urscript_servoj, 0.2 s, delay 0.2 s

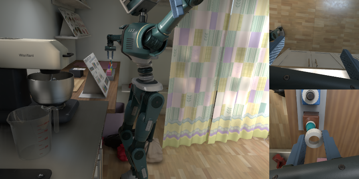R joints 99 115 -99 49 -92 87 -152, 49 -799 1022, 0 0 -100, 100 -5 0, 32. L joints 27 141 -27 80 -63 116 -59, 143 607 1383, -29 13 -95, 42 91 0, 110. Torso joints 492. Base. Camera 533 1240 1321, -34 -89 -30, -94 34 5
servoj([1.7282, 2.0029, -1.7277, 0.8602, -1.6079, 1.5165, -2.6614]) # right
rq_move(181) # right
servoj([0.4646, 2.4658, -0.4725, 1.3878, -1.1027, 2.0230, -1.0369]) # left
rq_move(0) # left
set_torso([0.492])
set_base([0.000, 0.000, 0.0000])

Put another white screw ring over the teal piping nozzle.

servoj([1.7593, 2.0081, -1.7489, 0.8371, -1.6262, 1.5095, -2.7026]) # right
rq_move(203) # right
servoj([0.4705, 2.4641, -0.4775, 1.3972, -1.1039, 2.0182, -1.0316]) # left
set_torso([0.495])
